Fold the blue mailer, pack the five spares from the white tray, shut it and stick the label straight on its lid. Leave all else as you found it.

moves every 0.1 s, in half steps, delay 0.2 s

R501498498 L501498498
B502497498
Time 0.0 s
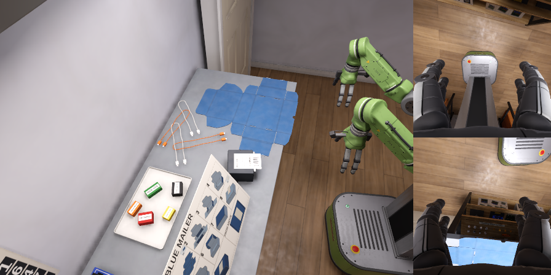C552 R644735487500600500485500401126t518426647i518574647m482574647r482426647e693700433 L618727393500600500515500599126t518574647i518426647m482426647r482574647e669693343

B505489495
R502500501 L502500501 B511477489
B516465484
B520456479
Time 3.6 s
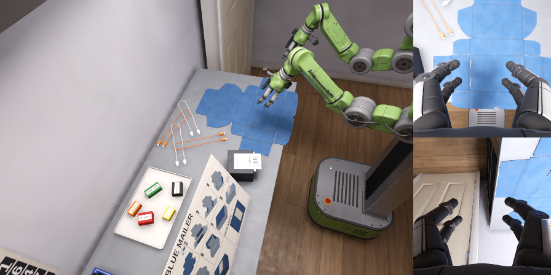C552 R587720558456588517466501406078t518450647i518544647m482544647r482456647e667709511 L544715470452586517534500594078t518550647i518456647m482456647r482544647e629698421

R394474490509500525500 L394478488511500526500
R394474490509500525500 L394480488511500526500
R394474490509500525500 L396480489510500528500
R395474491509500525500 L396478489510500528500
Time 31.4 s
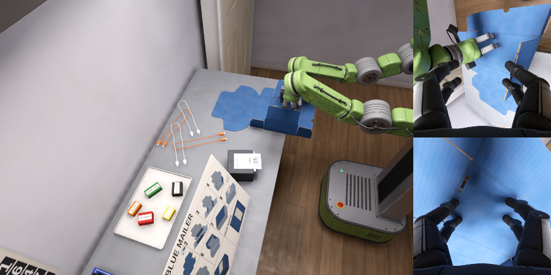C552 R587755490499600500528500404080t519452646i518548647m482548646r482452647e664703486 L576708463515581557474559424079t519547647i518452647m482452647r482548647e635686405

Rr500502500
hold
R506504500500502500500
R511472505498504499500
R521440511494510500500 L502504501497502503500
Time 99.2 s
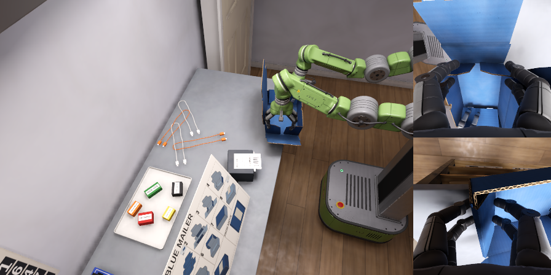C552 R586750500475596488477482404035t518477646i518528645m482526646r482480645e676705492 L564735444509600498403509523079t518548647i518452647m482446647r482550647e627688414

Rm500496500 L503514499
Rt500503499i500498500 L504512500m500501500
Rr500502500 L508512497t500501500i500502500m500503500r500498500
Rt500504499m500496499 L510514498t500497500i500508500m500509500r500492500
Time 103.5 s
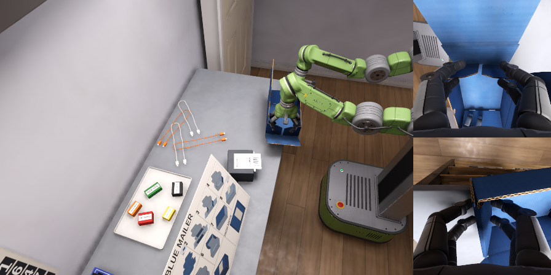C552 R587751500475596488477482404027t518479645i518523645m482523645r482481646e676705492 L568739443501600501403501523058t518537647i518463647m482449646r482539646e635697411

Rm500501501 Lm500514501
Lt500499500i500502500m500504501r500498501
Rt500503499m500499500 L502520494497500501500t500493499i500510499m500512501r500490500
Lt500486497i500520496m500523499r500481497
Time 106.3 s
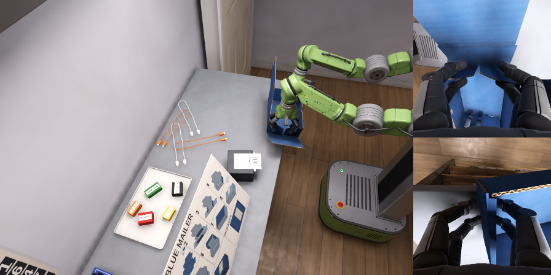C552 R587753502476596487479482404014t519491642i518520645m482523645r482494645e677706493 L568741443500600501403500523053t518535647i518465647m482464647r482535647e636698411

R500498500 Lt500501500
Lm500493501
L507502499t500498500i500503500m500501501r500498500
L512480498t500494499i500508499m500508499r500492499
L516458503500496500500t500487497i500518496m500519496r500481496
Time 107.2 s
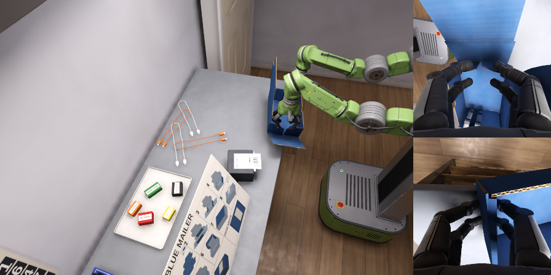C552 R587753503476596488479482404011t519491642i518518645m482522645r482495644e677706493 L571733444500600504401499512037t518527646i518475646m482474645r482525645e639694411

L502498505503494499500t500501500
hold
hold
L503498499500500500500
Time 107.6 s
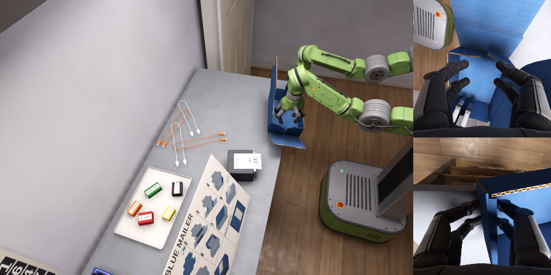C552 R587753503476596488479482404011t519491642i518518645m482522645r482495644e676706493 L573731448499600508400500497047t518532647i518468647m482468647r482531647e639693411

hold
R503498499500500500500 L503498499
L501500492497508501500
Re497502501 L502502486494516500500e498492499
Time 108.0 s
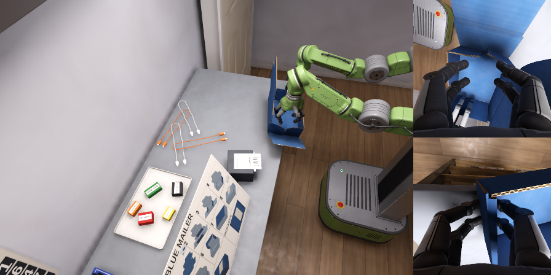C552 R587753503476596488479483404011t519491642i518518645m482522645r482495644e676706492 L573731448500600508400500497047t518532646i518468647m482468647r482531647e639693411

Re497504501 L508496506503492499500e504486500
L518486534514452497500
L524480551519428497500
L526478557521424496500
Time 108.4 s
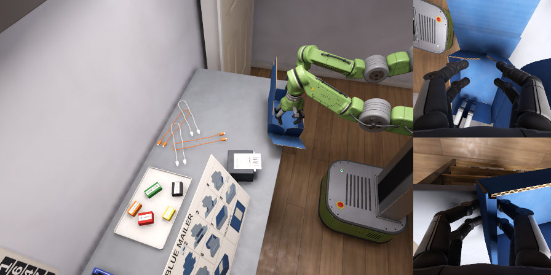C552 R587753502476596488479483404011t519491642i518518645m482522645r482495644e676706493 L574730449500600509400500494047t518532646i518468647m482468647r482531647e641690411

L524478558523424497500
L521482559524426495500
L506496568527432487500
L490512576535440480500
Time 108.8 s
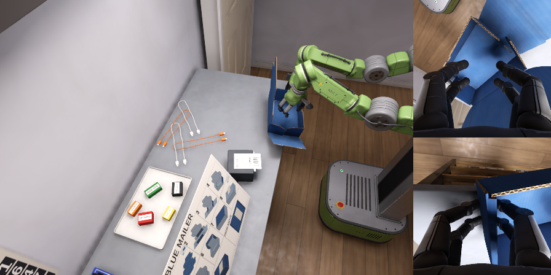C552 R587753503476596488479483404011t519491642i518518645m482522645r482495644e676706493 L578726461493597522419508442048t518532646i518468647m482468647r482531647e647690411

L477524581541444476500
L471528583542448477500
L473530584542450477500
L475530581542450477500
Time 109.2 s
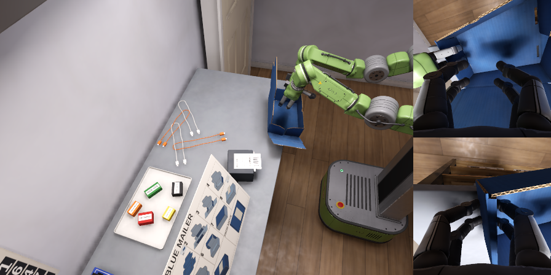C552 R587753503476596488479483404011t519491642i518518645m482522645r482495644e676706493 L575729478494590543454535418048t518532646i518468647m482468647r482531647e643692413

L483536560532464485500
L492540534518482494500
L499532513507492499500
Rr500535476
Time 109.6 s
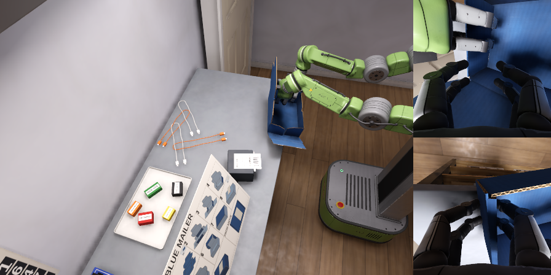C552 R587753503476596488479483404011t519491642i518518645m482522645r482495644e676706492 L571736494490579561486560421048t518532646i518468647m482468647r482531647e642696415

hold
hold
R501500498 L503506499
R501504498i500467482r500536475 L503512499
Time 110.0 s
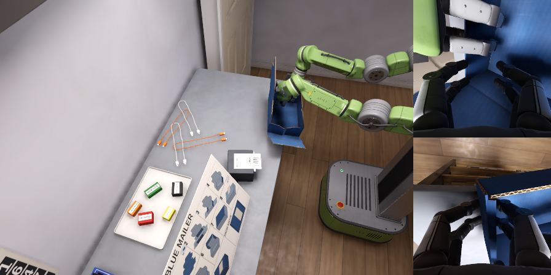C552 R587753503476596488479483404011t519491642i518518645m482521645r482494645e676706493 L570739495489577562488561422049t518532646i518467647m482468647r482531647e643697415

R503506499 L503514499
R503510499 L503516499i500502500
R503512499 L503518499i500503500
R503516499t500513493r500536473 L503518499i500504500
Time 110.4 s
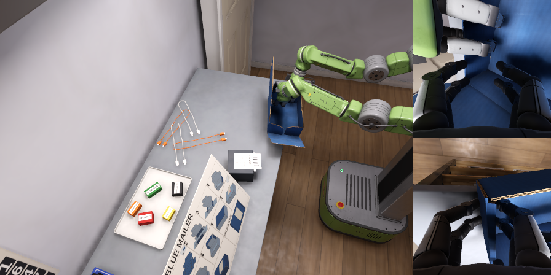C552 R587754503476596488479483404011t519491641i518518644m482521645r482494645e676706493 L570740495489577563488562422050t518532646i518465647m482468647r482531647e642697415

R503518497 L504520500i500506500
R503520497 L504520500497502501500
Rt500511496i500470485 L504518500i500507500
Li500508500
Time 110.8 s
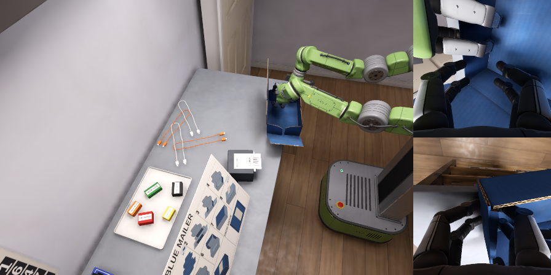C552 R587755503477596488479483404007t519493640i518516643m482519645r482495645e675706493 L570742495489577563488562423052t518532646i518464646m482468647r482531647e642698415

Li500510500
Li500511500
Li500512500
hold
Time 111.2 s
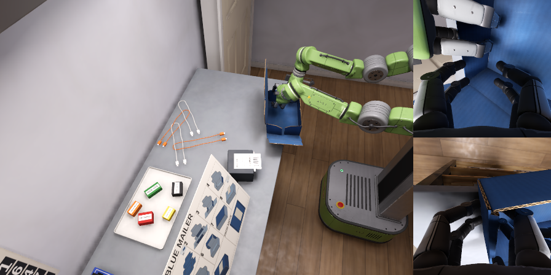C552 R587755503477597488479483404007t519493640i518516643m482518645r482495645e675706493 L570742495489576564488563423052t518532646i518464647m482468647r482531647e642698414

Ri500472486r500536473 L506512500i500513499
R506510496 L506508500i500514499
R506504496 L506502500
R504500495 L504498500i500514498
R503498497 L504496500
R503496497 L504498500
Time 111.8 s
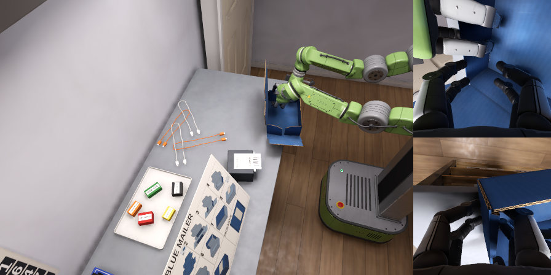C552 R587755503477597488479483404007t519492640i518516643m482518645r482495645e675706493 L570742495489576564488563423048t518532646i518467647m482468647r482531647e642698415

hold
R503498499
Ri500472487m500467481r500536472 Li500508499
Li500507499
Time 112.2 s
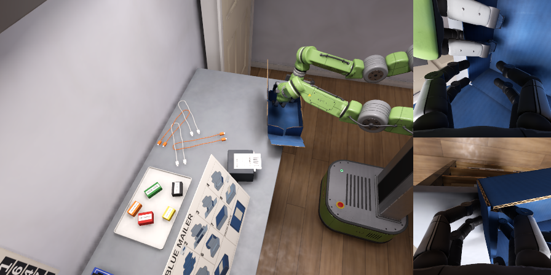C552 R587754503477597488479483404007t519492641i518516643m482519645r482496645e675706493 L571741495489577563487562422045t518532646i518471646m482468647r482531647e643698415

hold
Li500506499
hold
Li500505499
R503502499 L501508498
R503504499 L501514498i500505499
R503506499 L502518496i500505499
R503508499 L502522496i500505500
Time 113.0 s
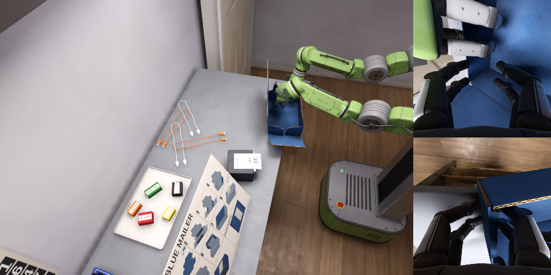C552 R587755503477597488479483404007t519493641i518515643m482518645r482496645e675706493 L570741495489577563487562423047t518532646i518469646m482468647r482531647e643698415

R503510499t500510496i500473487m500467480r500536471 L503524497
R503512497 L503524497
L504524500
Li500512499
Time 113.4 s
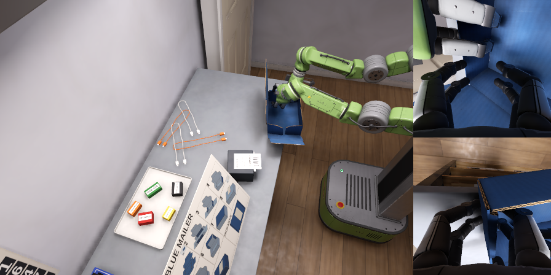C552 R587755503477597488479483404006t519493640i518515643m482518645r482496645e675706493 L570742495489576564487563423053t518532646i518463646m482468647r482531647e642698414

Li500514499
Li500516499
Rt500507498i500477491m500471483r500533475 Li500517499
Rt500504500i500483494m500476487r500529479 Li500518499
R503512497t500501501i500486496m500479489r500526482 L504520500i500519499
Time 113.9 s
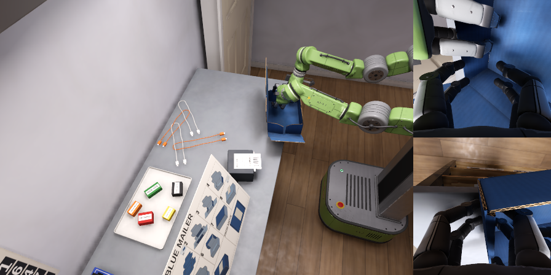C552 R587755503477597488479483404006t519493640i518515643m482518644r482496645e675706493 L570743495489576565488563424054t518532646i518462646m482468647r482531647e642699414

Rt500500501i500489498m500482491r500524484 L504522500i500520498
R503512499i500492499m500484493r500523486 Li500521498
R503512499t500501500i500493499m500486493r500522487 Li500522498
Rt500500501i500493498m500487494r500521488 Li500523497
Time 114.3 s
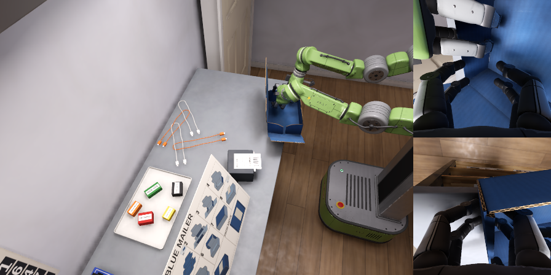C552 R587755503476596488479482404009t518490642i518516644m482518644r482495645e676707493 L570743495489575565488564424054t518532646i518462647m482468647r482531647e642699414

Ri500493498r500520488 L503524499i500523497
Ri500494498m500487495r500520489 Li500523497
Rt500503498i500489497m500483493r500524486 L504522500i500524497
R501506498t500512493i500476490m500471485r500534476 L504510500i500525496
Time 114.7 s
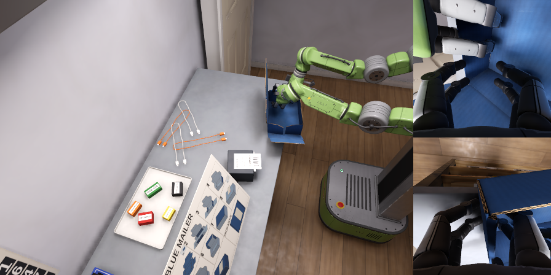C552 R587755503476596488479482404011t518490644i518517644m482519644r482495644e676707493 L570742495489575565487564424052t518532646i518464647m482468647r482531647e642699414

R501504498500500500500t500515491i500473487m500468482r500536472 L503498497
R501500498t500513493 L503492493i500522496
R501496498i500478489m500469483r500533474 L501490483
R500494500504500502500r500532475 L497496462493500501500i500515496
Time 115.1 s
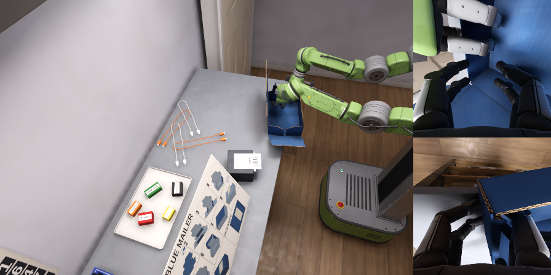C552 R587756503476596488478482404004t518493641i518512643m482517643r482498643e676707493 L570741495490576564488563423044t518532646i518472647m482468647r482531647e642698414

R503494499506500500500 L493504449493500501500i500501499
R503496497506500500500 L493514454i500485503
R503498497504500500500 L496522468497502501500i500482503
R501498498504500500500 L498528484
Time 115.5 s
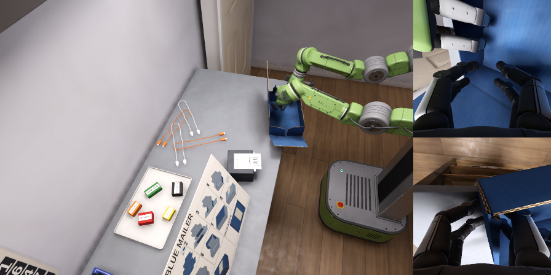C552 R587755503476597490479485403004t518493642i518512643m482518643r482498643e676707492 L569741487489579561488560421031t518532646i518485644m482468647r482531647e643698411

R500498500506500500500 L498532495497500501500
R500500500504500500500t500512493 L501538498i500497500
R503500499i499479490 L503534499
R503498499497500501500 L503520499
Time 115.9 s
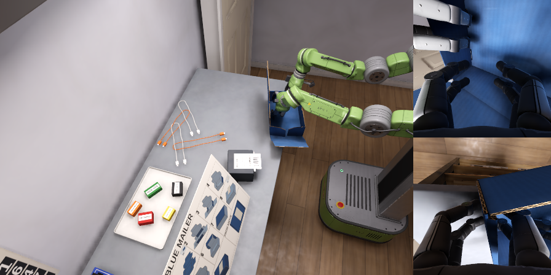C552 R586755503476597494478489403004t518492642i518512643m482517643r482498643e676707491 L568748484489579560487558420047t518532646i518469646m482468647r482531647e643700410

R503496499493500501500 L503508499
R502494501490500502500 L504506500t500504501
R500496500492500503500i499479490 Lt500505502
R500496500492500503500i499479490 Lt500506502
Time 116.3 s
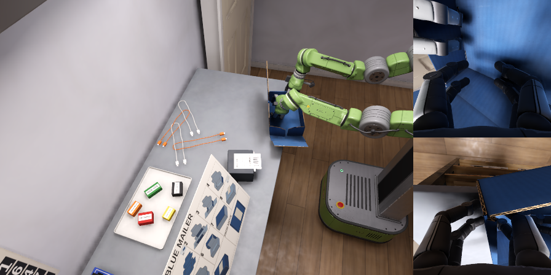C552 R587755503476597491478486403004t518492642i518512643m482517643r482498643e676707492 L568751484489580560487558420044t518528645i518468646m482468647r482531647e643701410

R502494501490500502500
R502494501490500502500t501513492i499480490m499469483 Lt500507502
R500494500492500503500i499479490 Lt500508502
R500494500495500502500i499479490m499468482r499532476
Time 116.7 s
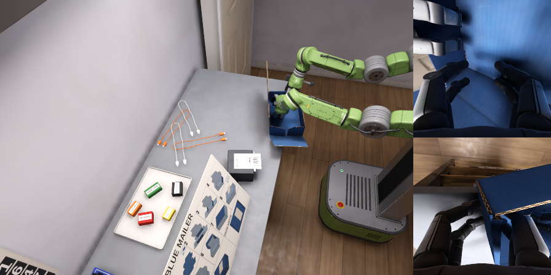C552 R587755503475596485478480405004t518492642i518512643m482518643r482498643e676707493 L568751484489580560487558420044t518529646i518468646m482468647r482531647e643701410

Rt500513493i499479490m499468482 Lt500509502
Ri499479490m499468482
Ri499479490m499468482 Lt500510501
hold
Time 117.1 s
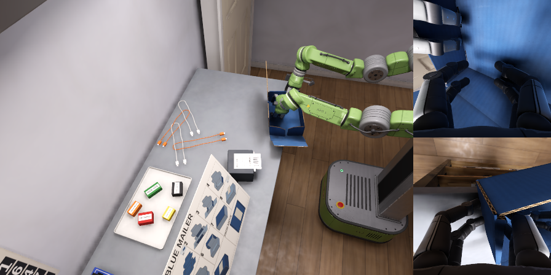C552 R587755503475595483479477405004t519492641i518512643m482518644r482498643e676707494 L568750484489580560487558420045t518530646i518468646m482468647r482531647e643701411

Lt500511501
hold
Lt500511502
Lt500511502
R500492500 Lt500512502
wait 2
Lt500513502
hold
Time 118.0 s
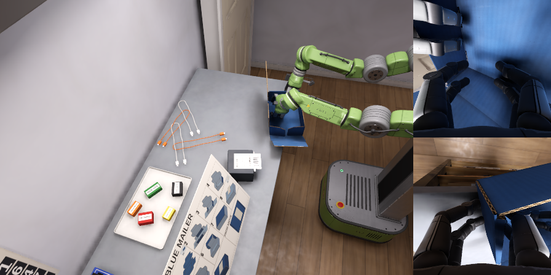C552 R586755503475595483479477405004t519492641i518512643m482518644r482498643e676706494 L568750484489579560487558420046t518530646i518468646m482468647r482531647e643701411

L505496498
L505470498t500513502
L505448504502500501500
R504500500497500501500t500513492i499478489m499467481 L505440513504500500500
Ri499478489m499468482r499531477 L509450525504500500500t500493499
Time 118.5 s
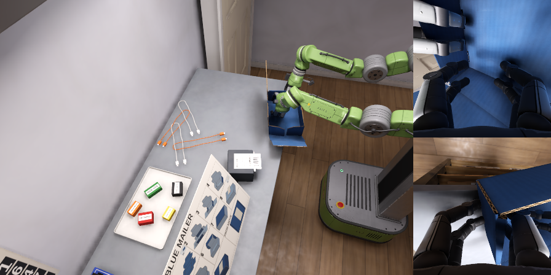C552 R586754503474595483479477405004t519493641i518513644m482518644r482499643e676706494 L568745485489579560487559420058t518542648i518468646m482468647r482531647e643699411

Ri499478489m499468481r499531477 L509470536504500500500t500490499
Ri499478489m499468481r499531477 L510492539504500500500t500490499
Ri499478489m499468481r499531477 L510508539
Ri499478489m499468481r499531477 L508516527
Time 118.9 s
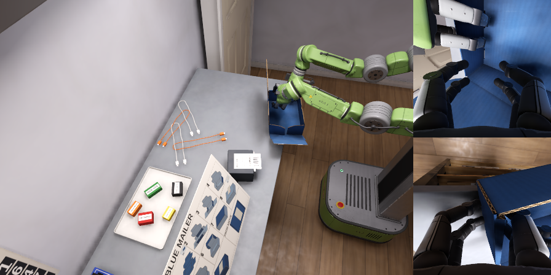C552 R586754503474595482479476405004t518493641i518513644m482518644r482499643e676706494 L570738492489577562487561422050t518534647i518468646m482468647r482531647e643697413

Ri499478489m499468481r499531477 L504512512
R503498497500500500500i499478489m499468481r499531477 L502512501
R502496496502500501500i499478489m499468482r499531477 L503512497
R501496498504500502500i499478489m499468482r499531477 L503514497
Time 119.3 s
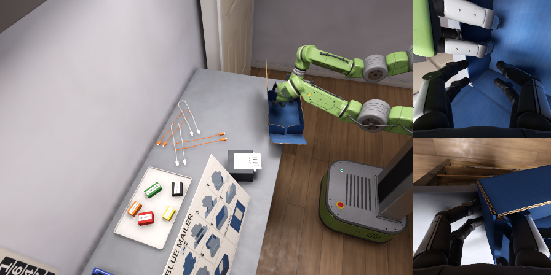C552 R586755503475595482479477405004t518493641i518513644m482518644r482498643e676707494 L570741496489577563487562422049t518532647i518468646m482468647r482531647e642697415

R501496498506500500500i499478489m499469482r499532476 L503516499
Ri499479489m499469482r499532476 L503518499
R501494498504500502500i499479489m499469482r499532476 L503520497i500504501
R501494498504500502500i499479489m499470482r499532476 L503520497i500506501
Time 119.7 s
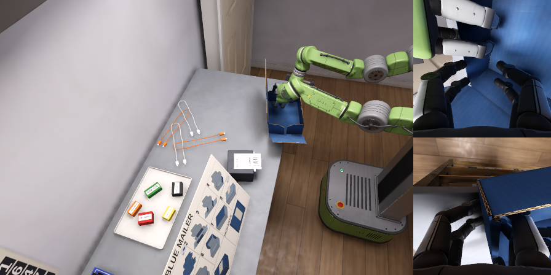C552 R587755503475596485478480405004t518493641i518512643m482517643r482498643e676707493 L570742496489576564487562423053t518532647i518464646m482468647r482531647e643698415

Ri499479490m499470483r499532476 Li500509501
Ri499479490m499471483r499533475 Li500512501
Rt500514491i499480490m499471483r499533475 L503514499i500514500
Ri499480490m499471483r499533475 Li500516500
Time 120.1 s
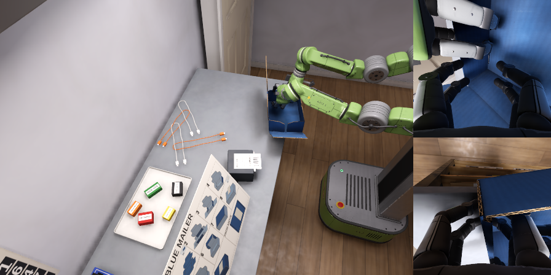C552 R587755503475596487478481404004t518492641i518512643m482516643r482497644e676707493 L570743495489576564487563423057t518532647i518459647m482468647r482531647e643699414

Ri499480491m499471484r499533475 Li500517499
Ri499480491m499471484r499533475 Li500518499
R501494498t500510494i499485494m499476488r499528481 Li500519499
R501498498t500508495i499489496m499480490r499525484 Li500520498
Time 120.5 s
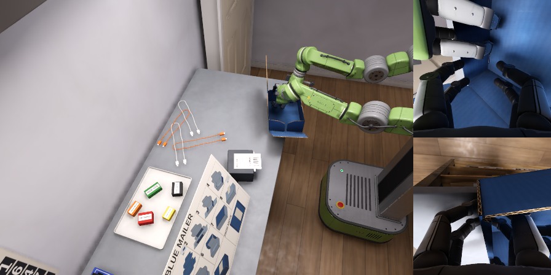C552 R587755503475596487478481404004t518493641i518512643m482516643r482497644e676707493 L570743496489576565487563424055t518532647i518461647m482468647r482531647e642699414

R501500498t500506497i499493498m499483492r499522487 Li500521498
R501502498t500505497i499495498m499485493r499520488 Li500521497
R501506498t500504498i499496499m499486494r499519489 Li500522497
R501508498t500503499i499497500m499487495r499518490
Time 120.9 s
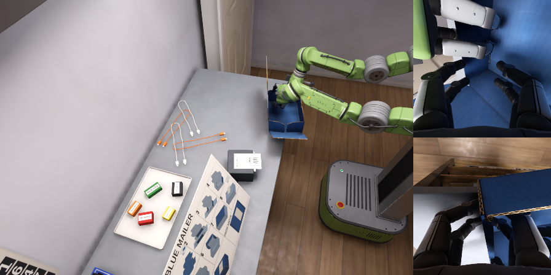C552 R587755503475596487478481404005t518492642i518513643m482517643r482497644e676707493 L570743496489576565487564424053t518532647i518464647m482468647r482531647e642699414

R501510498t500502499i499497500m499487495r499517490 Li500522497
Ri499498500m499488495r499516491 Li500521496
Ri499498500m499488495r499517490 Li500521496
Ri499498500m499488495r499516491 Li500521496
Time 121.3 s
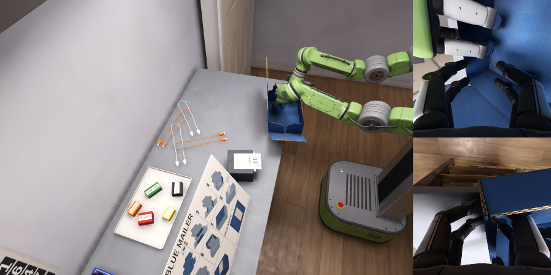C552 R586756503474596487478481404006t518492642i518514643m482517643r482497644e676707493 L570742496489575565488564424050t518532647i518466647m482468647r482531647e642698415

Rt500501499i499498500m499488495r499515491
Ri499498500m499488495r499515492 Li500520497
Ri499498500m499488495r499515492
Rt500499501i499501501m499492497r499511495
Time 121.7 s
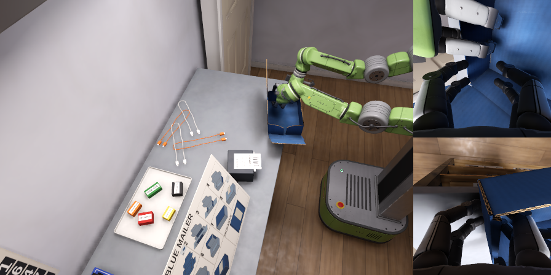C552 R586756503474596487478481404006t518492641i518514644m482518644r482498643e676707493 L570742495489575565488564424048t518532647i518468646m482468647r482531647e642698414

Rt500497501i499503501m499494498r499508496
Rt500496502i499504502m499496499r499506497
Rt500494502i500500499m500498500r500505498 Li500518498
Rt500494502i500501500m500499500r500504498
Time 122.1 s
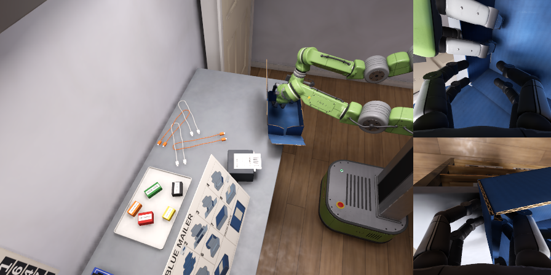C552 R586756503474596487478481404009t518490642i518515644m482519644r482498644e676707493 L570742495489575565488564424047t518532647i518469646m482468647r482531647e642698415

Ri500501500m500499500r500504498
Ri500502501m500500501r500503499
Rt500494503
Rr500503499 Li500518498
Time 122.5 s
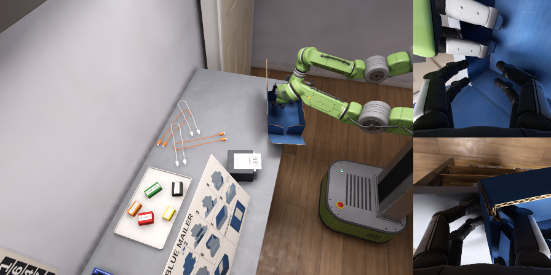C552 R586756503474596487478481404012t518489642i518516644m482520644r482497644e676707493 L570742495489575565488564424048t518532647i518468646m482468647r482531647e642698415

hold
Ri500501500m500499499
hold
hold
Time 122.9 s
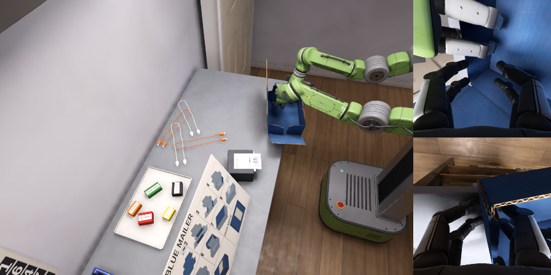C552 R586755503474596487478481404014t518488643i518518644m482521645r482496644e676707493 L570742495489575565488564424048t518532647i518468647m482468647r482531647e642698415

Rm500499500
Rr500503499
hold
Li500518497
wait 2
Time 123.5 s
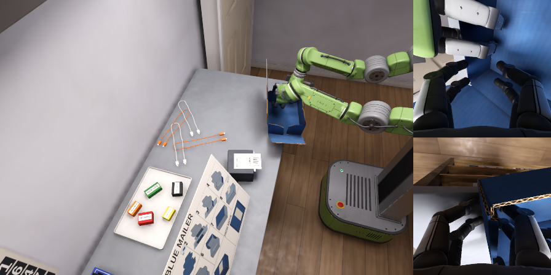C552 R586755503474596487478481404014t518488643i518519644m482522645r482496644e676707493 L570742495489575565488564424049t518532647i518468647m482468647r482531647e642698415

hold
Li500518497
hold
hold
hold
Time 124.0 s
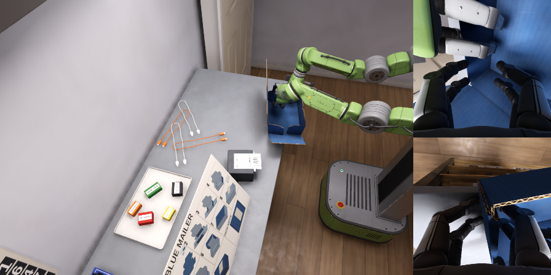C552 R586755503474596487478481404014t518488643i518519644m482522645r482496644e676707493 L570742495489575565488564424048t518532647i518468647m482468647r482531647e642698415

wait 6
Li500517497
hold
hold
hold
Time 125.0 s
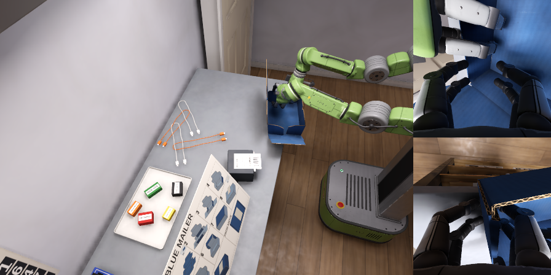C552 R586755503474596487478481404015t518488643i518519644m482522645r482496644e676707493 L570742495489575565488564424048t518532647i518468646m482468647r482531647e642698415

hold
hold
Li500516497
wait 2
Li500516498
